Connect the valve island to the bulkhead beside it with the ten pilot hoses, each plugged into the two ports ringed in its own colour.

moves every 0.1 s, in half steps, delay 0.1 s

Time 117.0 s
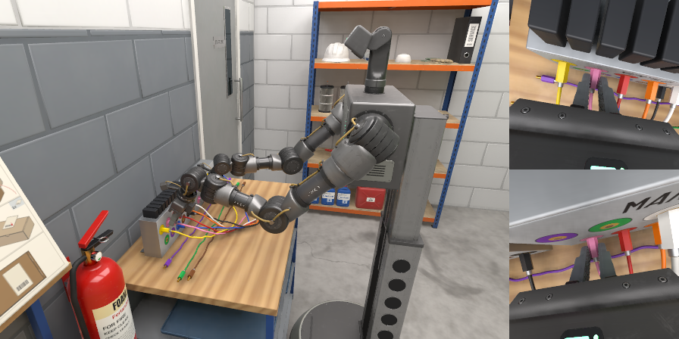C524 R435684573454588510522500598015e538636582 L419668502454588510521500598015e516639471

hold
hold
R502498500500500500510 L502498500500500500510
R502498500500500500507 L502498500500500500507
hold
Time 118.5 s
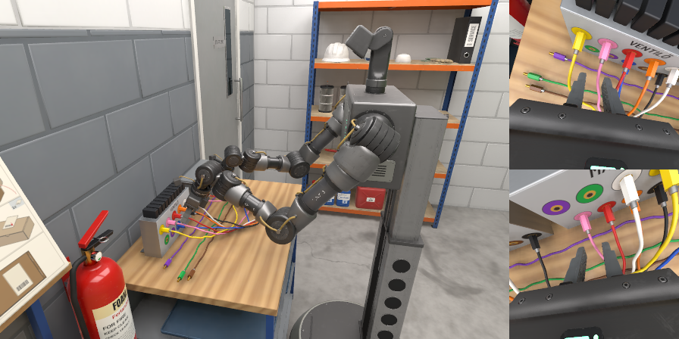C524 R450671572456588517536500593027e545643587 L433661497453588503507500600027e521645462

R528468525499532504500 L519500472507462505500
R528476535497532507500 L513500473508464507500
R526482546497534507500 L511502475506466507500
R526492556496536509500 L507502476506468507500
R525498562496538511500 L505504474508468507500
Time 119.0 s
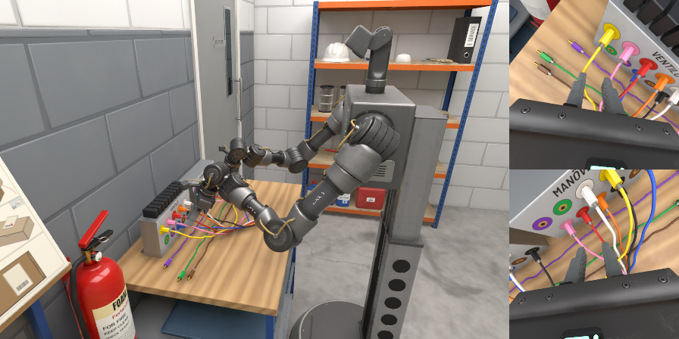C524 R457663578458587527560504580027e545641597 L438660491450586492475495597027e520645450

R524502566497538513500 L504504472508468507500
R525502568497538513500 L504504471508466509500
R525504568497538513500 L506506468508464509500
R525504568497538513500 L505508466508462510500
R524504566497538513500 L504508469508464510500
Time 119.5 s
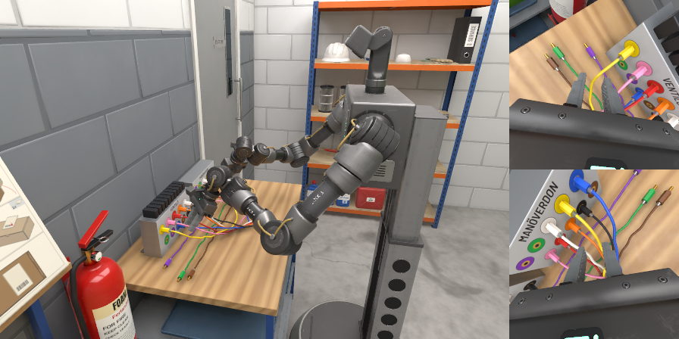C524 R463663594459583537581514557027e549640610 L439662484448584483450486586027e517642442

R524504566497538513500 L504508471508466509500
R527504568497538513500 L504510471510466508500
R527506570497538513500 L504512471508466507500
R527508568496538511500 L504512472508468507500
R526514566496538509500 L504514472507468505500
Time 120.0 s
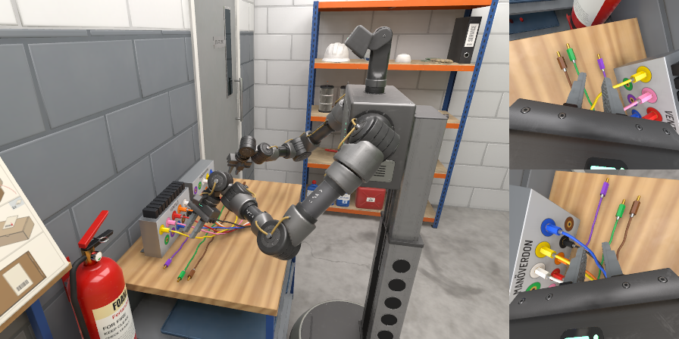C524 R469664610464580547593525529027e553637622 L440664476448581473429476566027e515638435

R527520562495536503500 L506518470507466503500
R526528556493532497500 L508526470506464501500
R523532548492530493500 L507534468506462499500
R524544546492528490500 L510548469507464492500
R526554546490528484500 L510556471506466489500
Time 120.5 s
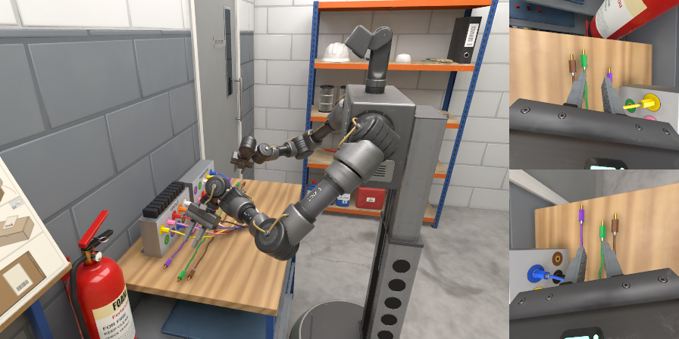C524 R476670625477582552596527500027e556637626 L441669469456582464413472541027e514637433

R525556542490526482500 L510556478505472487500
R520546535492520483500 L506544482503478487500
R512528520496512489500 L504526491502488491500
L503510495
R502500500
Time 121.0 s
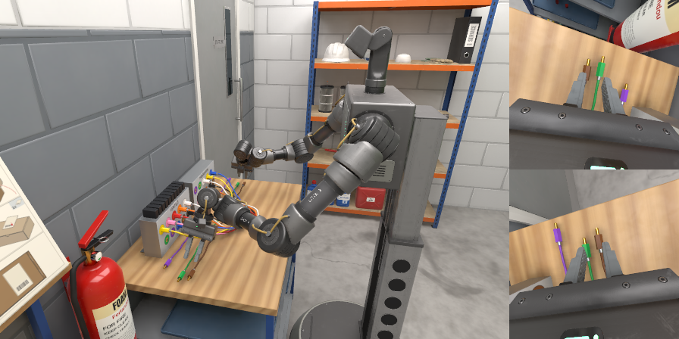C524 R481681634497587549597514480027e555640621 L443681464472587459404479520027e515640439

hold
hold
R500510502499500496500 L500510500497500495500
R501520506498502492500 L502520498495500487500
R502532508497502486500 L501532496493500479500
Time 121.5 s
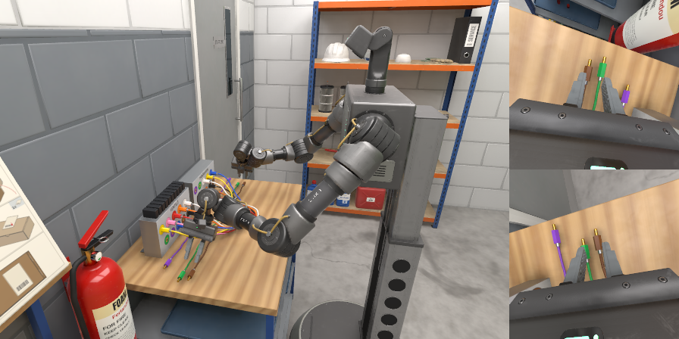C524 R481681634499587549597513480027e555640620 L443681464473587458404480520027e515640440

R502536510497502484500 L503538495493500475500
R503538505495502487500 L503538497495500477500
R503534505496502491500 L503534497496500482500
R502530502499500494500 L502530498
R502526500 L502528500
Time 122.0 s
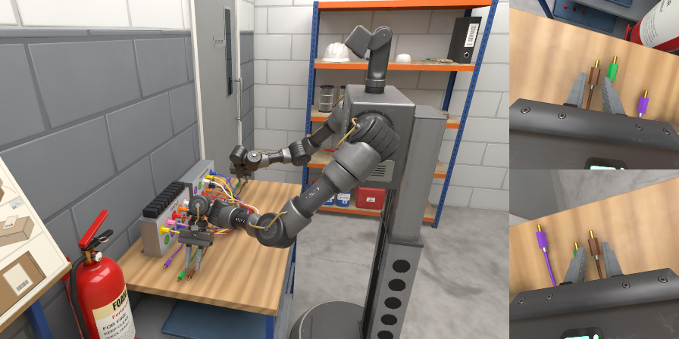C524 R481690636509589546597502477027e552640614 L444690463489588454402499521027e514640449

R500518500500500500500 L502518500
L502508500
hold
hold
R502500500500500500473 L500500500500500500473
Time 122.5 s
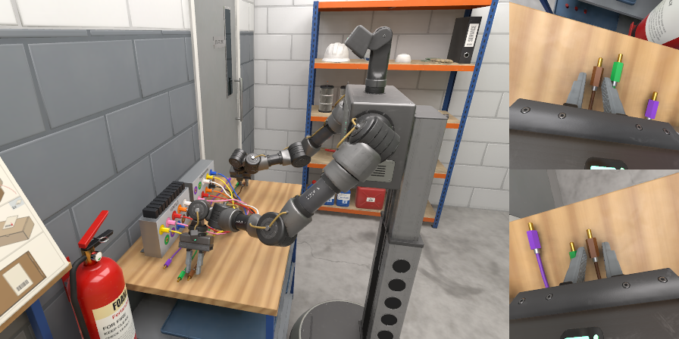C524 R481694636510588546597501478027e551641612 L444694463490588454402500521027e515641451

hold
hold
hold
hold
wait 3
R496478499501496506500 L497478503500504508500
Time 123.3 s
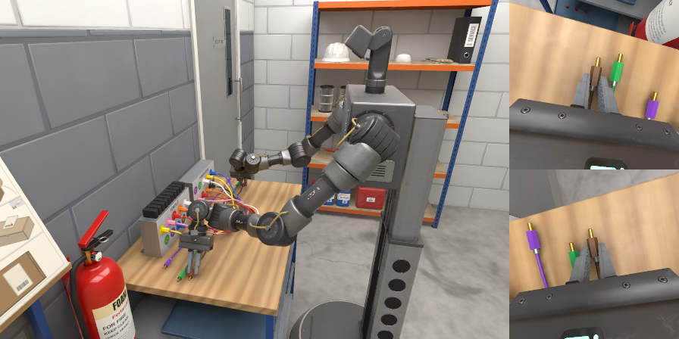C524 R482694636510588546597501477015e551641612 L444694463490588454402500521015e515641451

R493454497504492511500 L495454505501510516500
R493428495506486517500 L493428506503514526500
R494414493507482521500 L495416507504516530500
R490410492507476521500 L494410511505518532500
R486416491508472519500 L494418518502522528500
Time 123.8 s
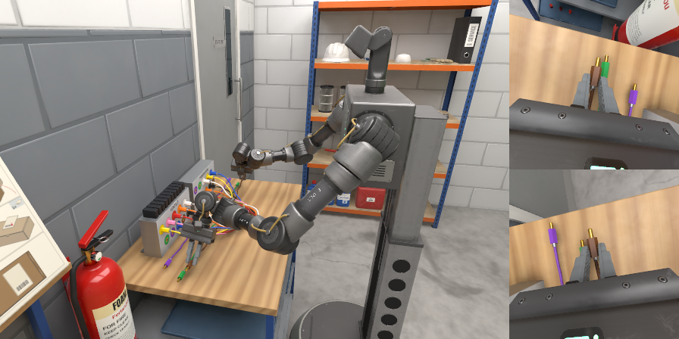C524 R480682635497587549598511486015e556640620 L443682464473586457405485528015e515640440

R481436488506466511500 L495436524500522520500
R479454488505464505500 L494454530498522511500
R479472488504464499500 L495468542497528505500
R481480490503468497500 L495474554496536501500
R483488487503468495500 L497482564493540497500
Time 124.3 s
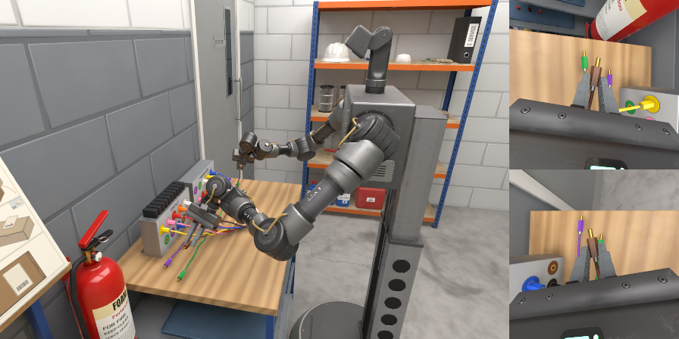C524 R476667632476584549597520513015e560639627 L441667470453581464416471546015e513636432

R483490489501470496500 L498488566492540493500
R483492489501468496500 L498494568492538491500
R483490489503468495500 L496496566492540491500
R483492485503466495500 L498496568492540491500
R481492486505464493500 L500496566492540491500
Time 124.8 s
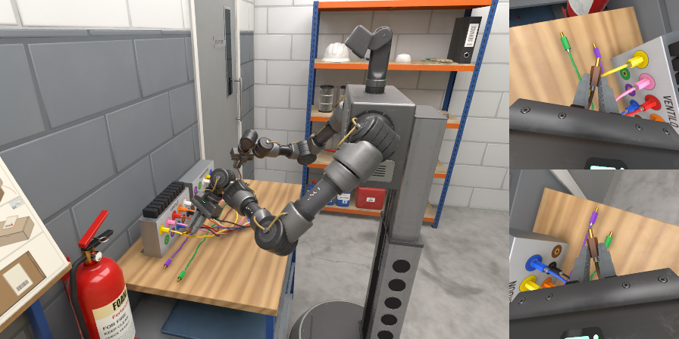C524 R472665630467584543591516539015e561642622 L441665486447581476434479572015e514639440

R480496484503462493500 L500496566492538493500
R481496486505462493500 L498496566491538494500
R480496484503462493500 L498494566491538494500
R480494484505460493500 L500494567492540493500
R480496484503462493500 L500494567492540493500
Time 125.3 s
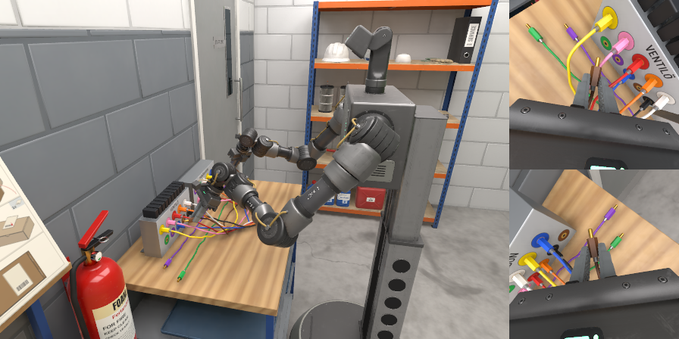C524 R467663626460585534575509566015e560646613 L440664502446583488461488591015e516641452

R483496485503464493500 L500494566492540493500
R483496485503466493500 L500494566492540493500
R483498487503468493500 L500496566492540493500
R483500489503468495500 L500498566492540493500
R483502489503468495500 L497502562492538493500
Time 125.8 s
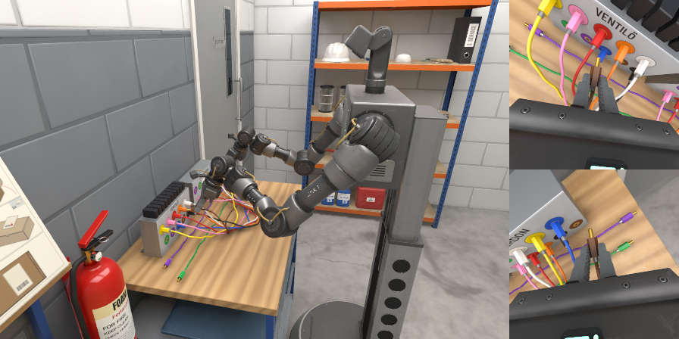C524 R463663622456587523552504585015e556648603 L440662518449586500493496600015e518642466

R479504488503466495500 L494506550495532495500
R475510489503466495500 L489514535498524498500
R472524494501472496500 L482526520500518500500
R473534498502478498500 L478534511500514500500
R482524502 L485526505500510500500
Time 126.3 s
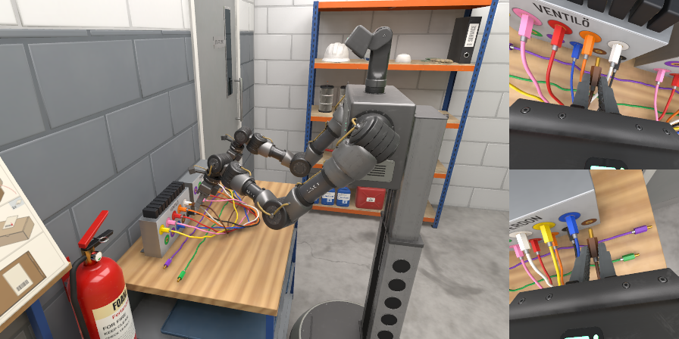C524 R457665620455588512527500596015e551647595 L438665529453588509518500598015e520641476

R494510501
hold
R502498500500500500500
hold
R500500500
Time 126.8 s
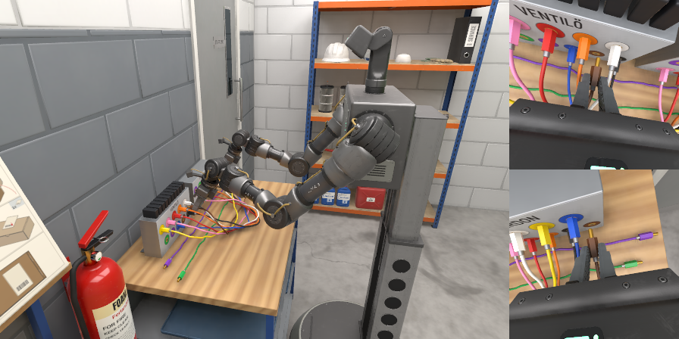C524 R455668620454588511522500598015e550646594 L436668530454588511522500597015e520641477

hold
L498500500
hold
hold
hold
